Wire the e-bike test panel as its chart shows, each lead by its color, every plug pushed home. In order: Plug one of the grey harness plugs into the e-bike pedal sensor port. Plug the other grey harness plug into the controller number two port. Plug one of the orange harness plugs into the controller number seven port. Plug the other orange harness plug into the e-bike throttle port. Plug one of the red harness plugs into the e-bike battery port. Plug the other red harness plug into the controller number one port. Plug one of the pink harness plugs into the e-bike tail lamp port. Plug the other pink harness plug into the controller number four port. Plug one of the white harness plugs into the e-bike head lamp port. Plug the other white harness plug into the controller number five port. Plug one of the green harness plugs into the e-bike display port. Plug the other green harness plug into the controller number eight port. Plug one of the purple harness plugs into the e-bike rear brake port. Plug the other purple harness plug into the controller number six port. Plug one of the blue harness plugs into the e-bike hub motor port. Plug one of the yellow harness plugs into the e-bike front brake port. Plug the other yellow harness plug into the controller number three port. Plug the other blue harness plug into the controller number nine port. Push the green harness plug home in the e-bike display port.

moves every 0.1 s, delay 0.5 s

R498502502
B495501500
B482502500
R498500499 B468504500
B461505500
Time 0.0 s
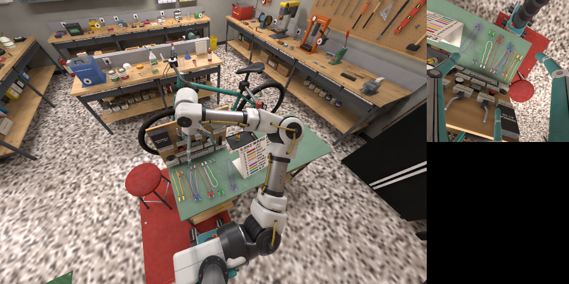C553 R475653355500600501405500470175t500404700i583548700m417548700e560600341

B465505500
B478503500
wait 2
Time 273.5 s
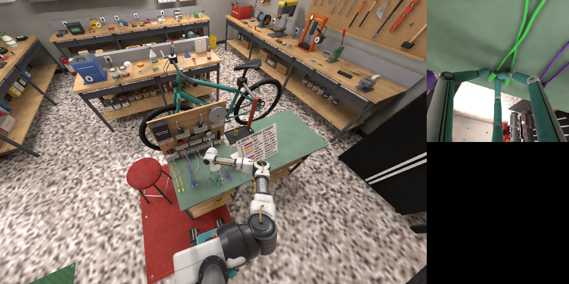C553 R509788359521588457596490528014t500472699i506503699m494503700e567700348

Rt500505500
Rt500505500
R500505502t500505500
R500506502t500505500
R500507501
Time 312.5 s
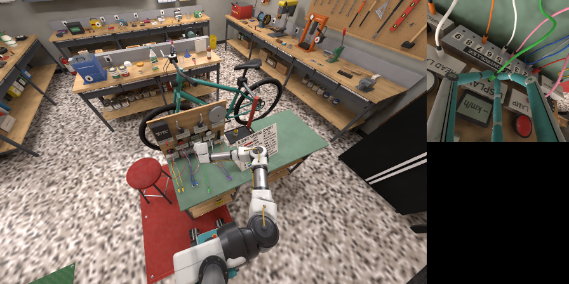C553 R460753426474578557409500458005t500481698i504501700m496501700e559676358

Rt500521493i469483483m531483483
Rt500522493i468483482m532482482
R497501506
R497501504
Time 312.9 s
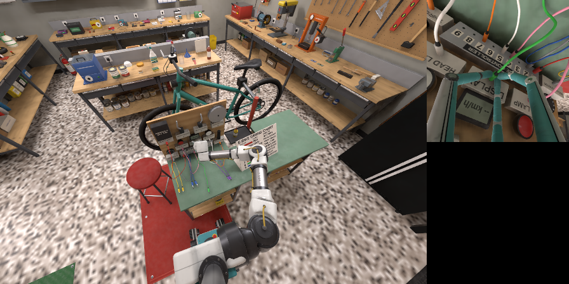C553 R459753428474579556409500458005t500481698i504501700m497501700e558674359

hold
hold
hold
R498501500
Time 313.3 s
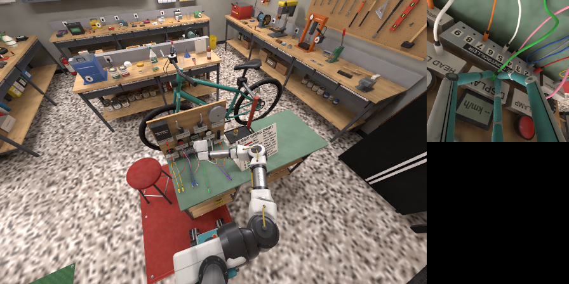C553 R459753429474579556409500458004t500482698i505501700m498501700e557674360

R500501496
R502501493
R503502490t500518494i472485485m528485484
Rt500520493i470483483m531483482
Rt500514495i477488488m524487487
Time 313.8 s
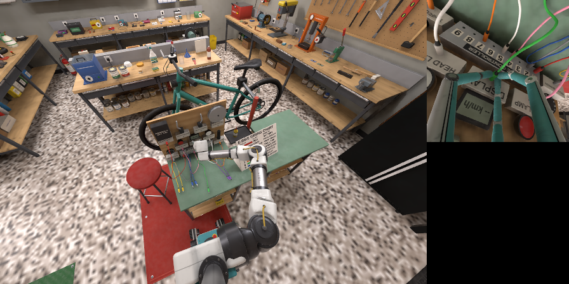C553 R459753429474579556409500458004t500481698i505501700m498501700e557674359

R499502500
hold
Rt500515496
hold
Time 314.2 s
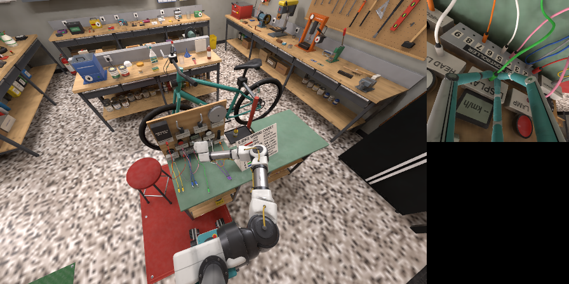C553 R460752425474578556409500458004t500481698i504501700m497501700e560674358

R498503504
R497505507500499499500
R497505509500498499500
R496504509
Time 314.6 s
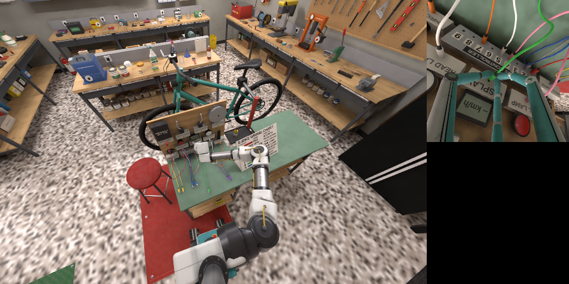C553 R460752425474578556409500458005t500481698i504501700m497501700e561674358

R496503509
R496502508
R496502509
R496501510t500517494i474486486m526486485
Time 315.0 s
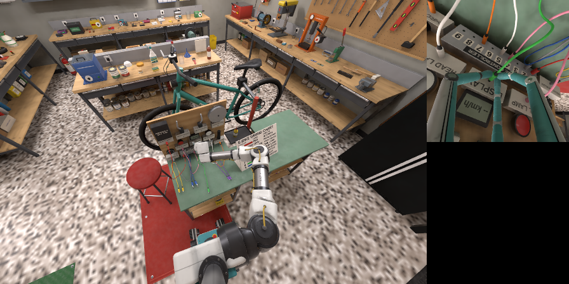C553 R460752426474578556410500457005t500481698i504501700m497501700e560674359

R496501509t500520494i470485484m529484484
R496501508t500522493i467483482m531483482
hold
R497502505
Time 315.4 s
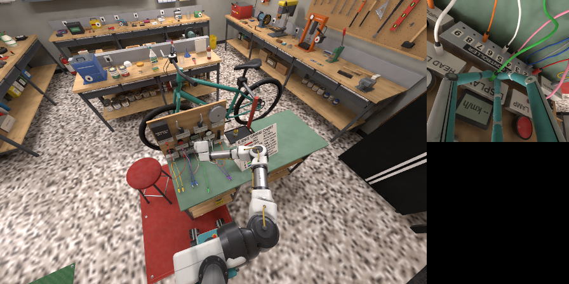C553 R459753428473579556410501456005t500481698i505501700m497501700e558674359

R497502504
hold
hold
R496500504
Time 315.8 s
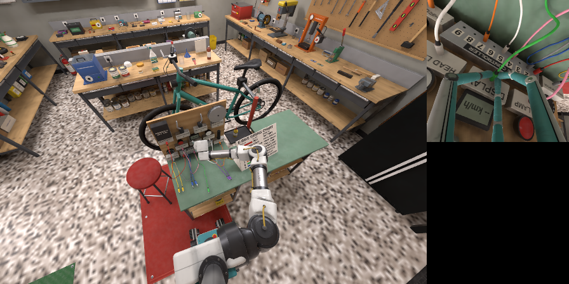C553 R459753429474579556410501456004t500481698i505501700m498501699e557674360

R496499504
hold
hold
hold
R496500504t500524491i464481479m534481479
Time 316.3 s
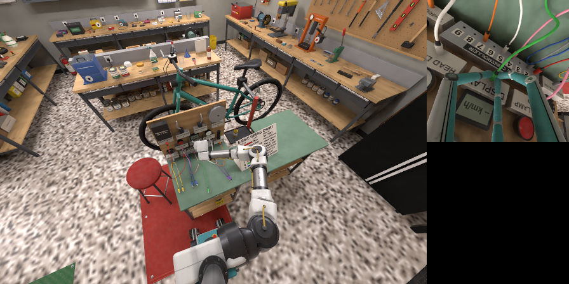C553 R459753429474579556410501457004t500481698i505501700m498501699e557675359

R495499504t500526490i462480477m536480477
R494499506t500527490i461480477
R494500508m536479477
R494500510
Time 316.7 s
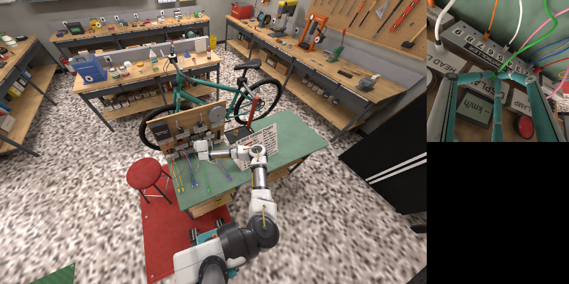C553 R459752429474579556410501457004t500481698i505501700m498501699e557674359

R493500512
R493500513
R493501514i461479476
hold
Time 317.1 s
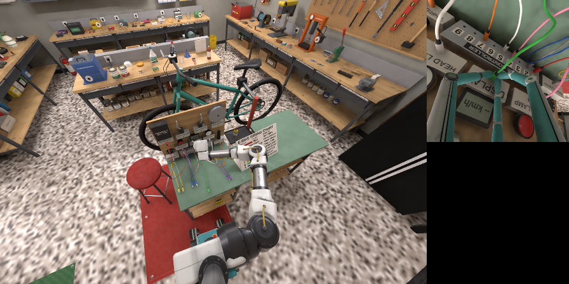C553 R458752429474579556410501457004t500482697i505501700m498501699e557674360

hold
Rt500525491
hold
R496502505
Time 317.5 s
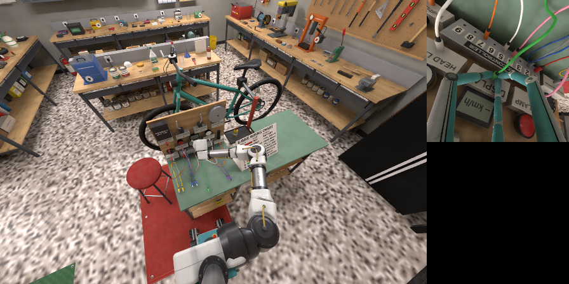C553 R457752431474579555410501457004t500482697i506501700m500501699e555674360

R497502502
hold
hold
hold
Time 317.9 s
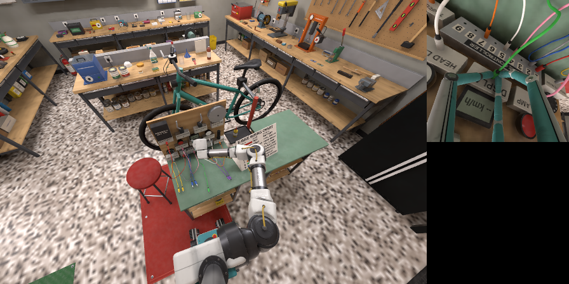C553 R457752431474579556410501457005t500483696i508500700m502500698e555674360

Rt500495500i489498496m502497498
Rt500489500i498503499m493503501
Rt500490500
Rt500491500
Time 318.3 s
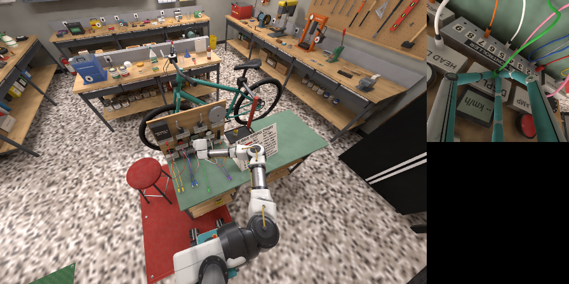C553 R457752431474579556410501457005t500483696i508500700m502500698e555674360

Rt500499501m498502501
Rt500503501m497503501
Rt500504501m497503501
Rm496503501
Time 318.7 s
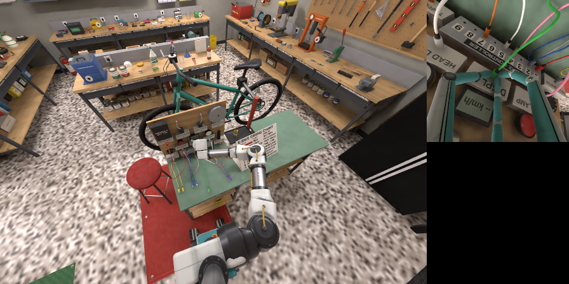C553 R457751431473578556410501456011t500475696i507502700m496501699e556674359

Rt500501500m496502502
Rm496501502
Rm496500502
Rm496499501
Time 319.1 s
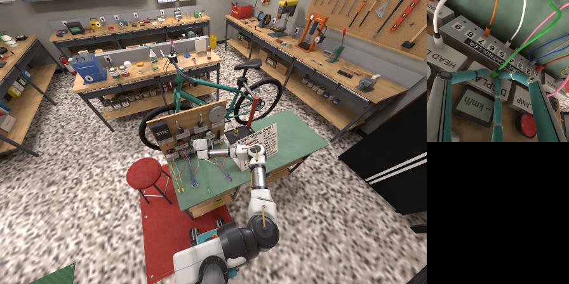C553 R458751430473578556410501456014t500474698i507504700m495504699e556674359

Rm496498501
hold
R499500500m497498500
R500494496
R503488487e524486497
R508483476m501501500e532484495
R513483466495506503500t500498501m502502499e536486493
R517485460488517508500m502501500e535490492
R517488458480530513500t500498501e531492492
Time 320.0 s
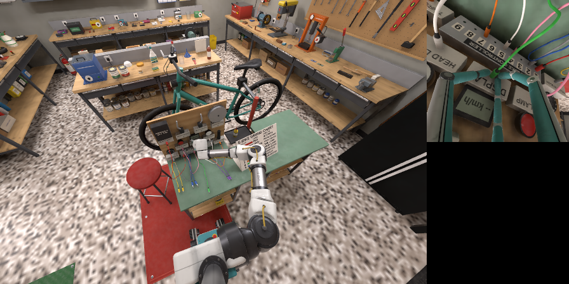C553 R458751430473578556410501456014t500474698i506504700m493502700e557674359

R517492456473541517500t500499501m501500500e525495493
R517496456470548517500e520497494
R517500457470552516500e518500494
R516505458470554513500e514502495
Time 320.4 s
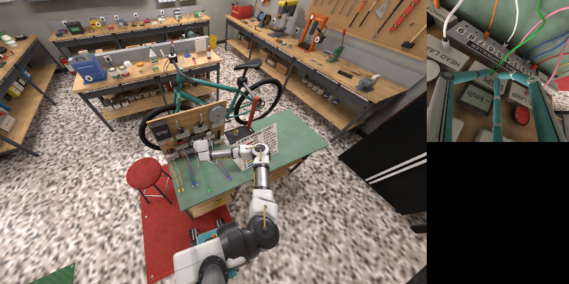C553 R461745421474579555409498459015t500473698i506504700m493503699e564670358

R515510459471556510500e512506495
R514516460473557506500e508507496
R513521461474558503500e506510496
R512526461476559500500e505511496
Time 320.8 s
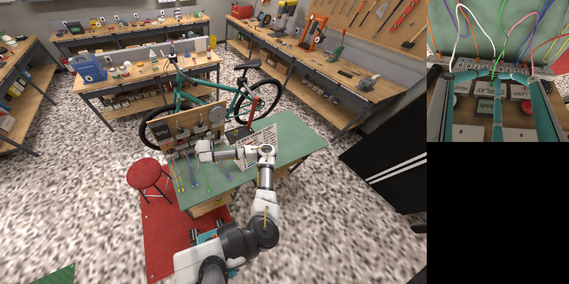C553 R469743403481590538406472518015t500472699i506504700m494503700e569670357

R511528462477559497500e505512496
R511529462479559494500
R511530462480559490500
R511530462482560487500
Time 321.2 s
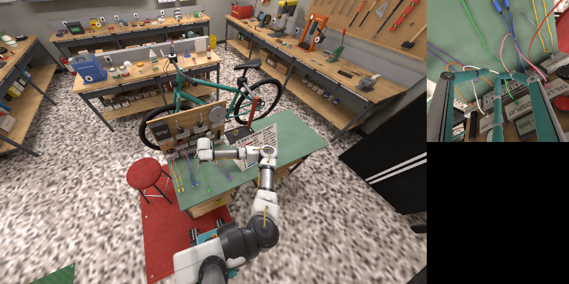C553 R474746389489597520436478573015t500472699i506504700m494503700e569674356

R511531463483559484500
R511532463485559481500e502514495
R511533464486558477500
R511533466488554475500
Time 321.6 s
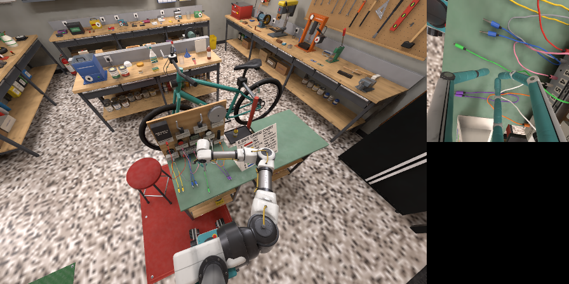C553 R480756374498600498499502600015t500472699i506504700m494503700e567680356

R509532470490549475500
R507527476492540478500
R505521483495529483500
R502514490497518489500
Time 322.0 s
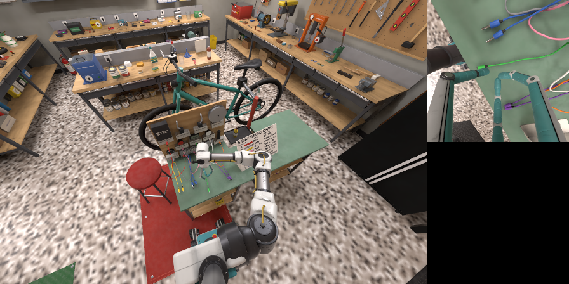C553 R485766359508597476565514575015t500472699i506504700m494503700e564686355

R500508496498509494500
R499504499
hold
hold
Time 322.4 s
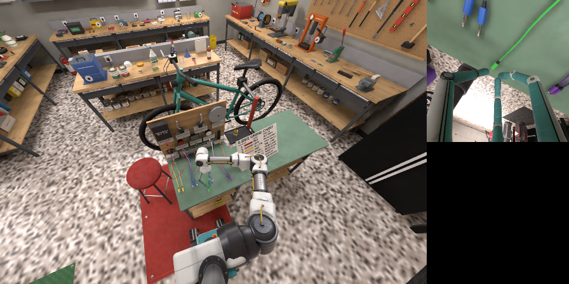C553 R489776347516589457597495524015t500472699i506504700m494503700e560692353

hold
R499507502501498500500
R499513501501497500500
R498519501501495500500
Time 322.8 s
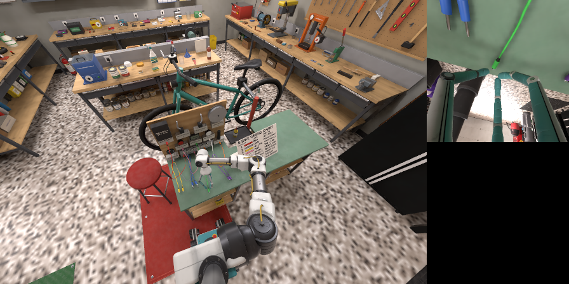C553 R490777345517587454598490517015t500472699i506504700m494503700e560693353

R498522501501495500500
R498521501501496500500
R498519501
R498516501
R498513502e509499499
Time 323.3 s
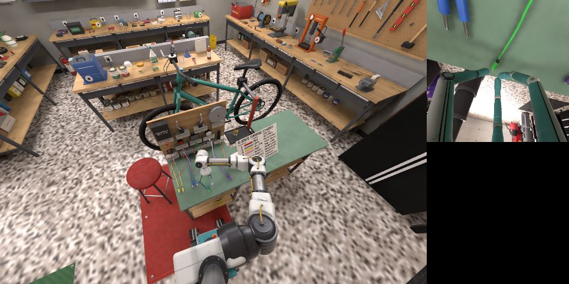C553 R490780345518588455598490519015t500472699i506504700m494503700e559695353

R499509502
hold
Rt500499500
Rt500498500
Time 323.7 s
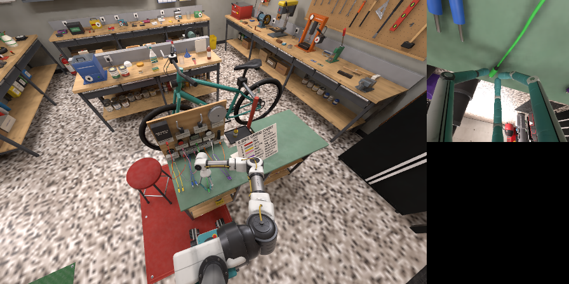C553 R490786345519588456597490523015t500472699i506504700m494503700e557697352

Rt500498501
Rt500498501
Rt500504500i496498500m504498500
Rt500505500
R499504501t500505500
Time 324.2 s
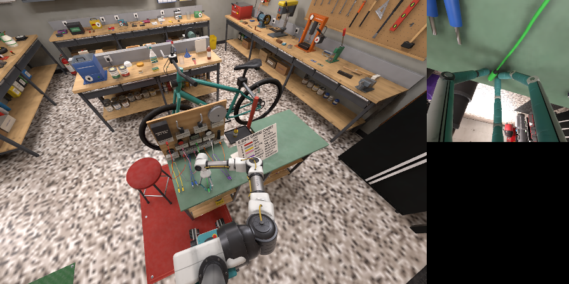C553 R490787346519588456597490523015t500471699i506504700m494503700e557697352

R499505501t500505500
R499506501t500505500
hold
R499507501t500501500i497498499m504499498
Rt500507498i488493495m513494494
Rt500514495i480488490m522489489
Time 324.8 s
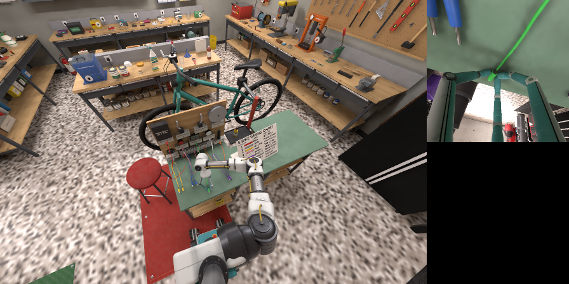C553 R490787346519588457597490523010t500476699i505502700m495502700e557697352

Rt500518494i475485486m527486486
Ri476486487
hold
hold
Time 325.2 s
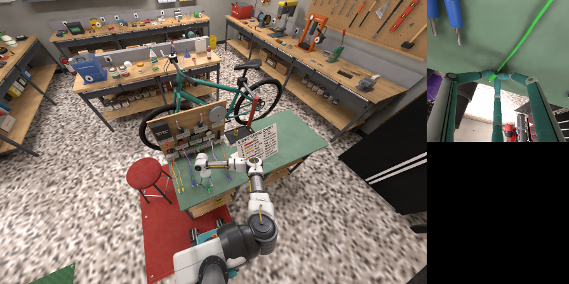C553 R490788346519588456597491523008t500479699i504503700m495502700e557697353

hold
R500503501
R500502501
R500501501
hold
R499500501
R498498502t500510498i483490492m519491492
R495491503500498500500
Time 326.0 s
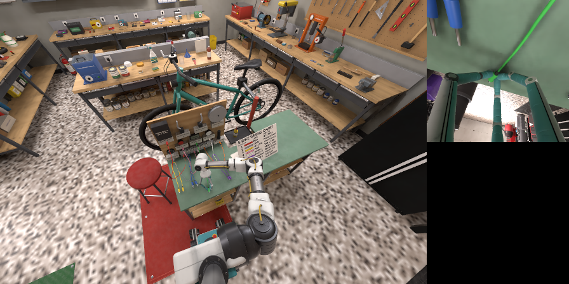C553 R490788346519588456597491523004t500482698i503502699m496501699e557697352

R490485506500495500500m519491491
R478483511500492500500t500511497
R467486517500490500500
R457492522500489501500
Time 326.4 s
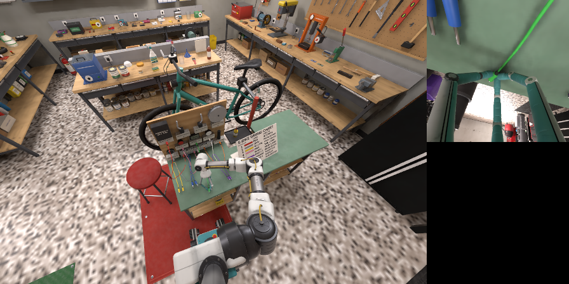C553 R490787345519588457597490523005t500482698i503502699m496501700e557697352

R453497524500488501500
R451500525500488500500
R453501525500489500500
R460503521500492500500
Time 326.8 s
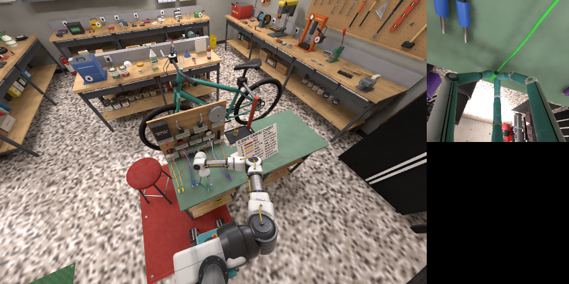C553 R486782347521588458595491528005t500481698i504501699m496500700e550695354

R470506516501495501500
R482509511501497501500
R491511507
R496510504
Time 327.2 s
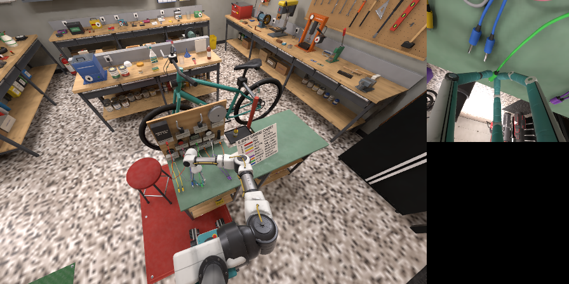C553 R471780355526588461591492541005t500481698i504501699m496500700e530694354

hold
hold
hold
R498503502t500509497i484492492m517492492
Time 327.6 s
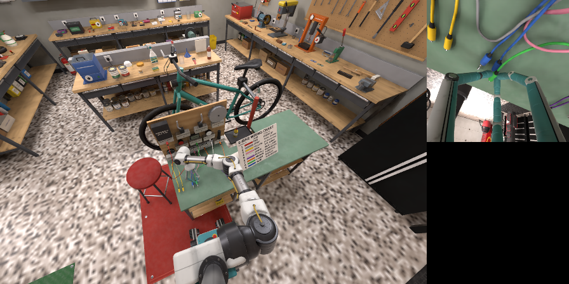C553 R463782360528588462588492547005t500481698i504501699m496500700e521695353

Rt500507498i488494494m514494494
R498504502t500505499i490495496m511496496
R498505502t500503500i492496497m509496497
R498506502t500502500i493497497m508497497
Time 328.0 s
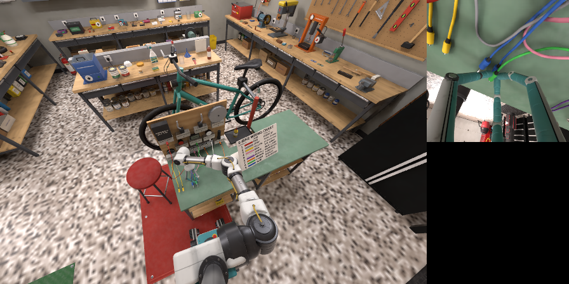C553 R463783360528589463588492547005t500481698i504501699m496500700e520695352

R498506502m507498497
hold
Ri494497498
hold
hold
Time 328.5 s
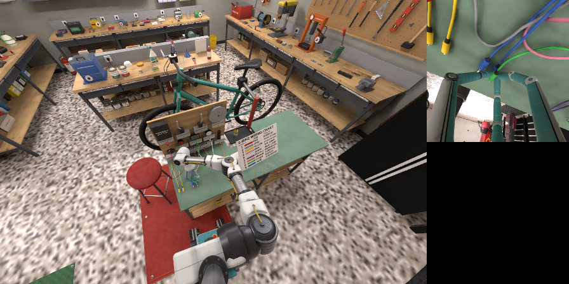C553 R463784360528589463588492547007t500479699i504502700m495501700e520695352

R498500502t500507498i489494495m513494495
R499494501500499500500t500514496i481489491m521490491e515491508
R502486500500495502500t500518494i475486487m526486487
R505477497500489506500t500512496i482490491m519491491
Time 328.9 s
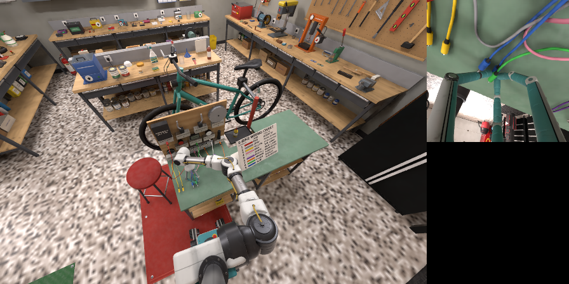C553 R463784360528589463588492547007t500479699i504502700m495501700e520695352

R512466494500477512500
R517456491500465518500
R522448491501455521500i481490491m520490491
R526445494502450522500t500514496i478488489m522489489
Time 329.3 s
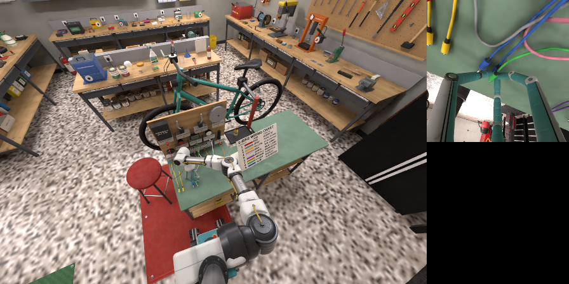C553 R463783360528589463588492548005t500480699i504501700m496501700e522694353

R531447500503447520500t500516495i476487488m525487488e571466504
R535451509504445518500t500517495i475486487m526487487
R538456517506444515500
R541461525507443513500
